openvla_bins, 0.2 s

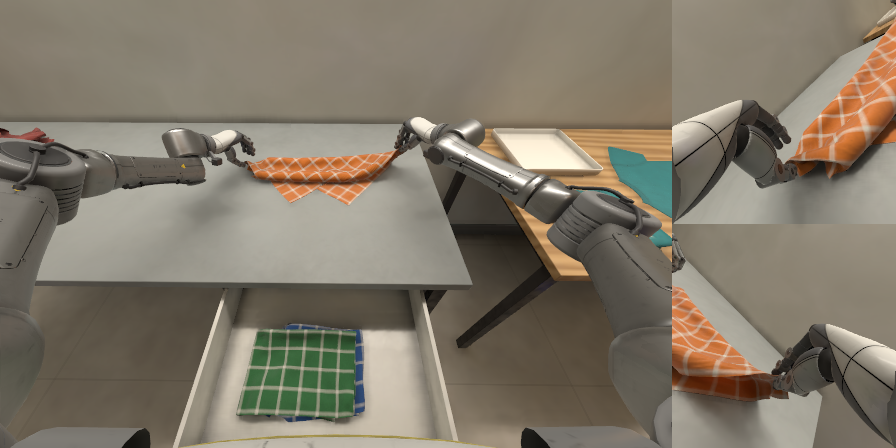R 217 -263 847, -25 24 94, -44 -89 11, 0, tips 17 41 136, 27 55 136, 6 54 137, -11 51 131. L -313 -231 880, 18 33 93, -42 88 -23, 33, tips 15 -26 134, 25 -75 135, 6 -75 136, -11 -76 132. Base. Head 0 49. Camera 1362, 0 -66 -75

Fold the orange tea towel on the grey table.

128 128 128 128 128 128 0 128 128 128 128 128 128 128 128 128 128 128 128 121 124 118 127 127 129 82 128 128 128 128 128 128 128 128 128 128 128 128 128 128 128 128 128
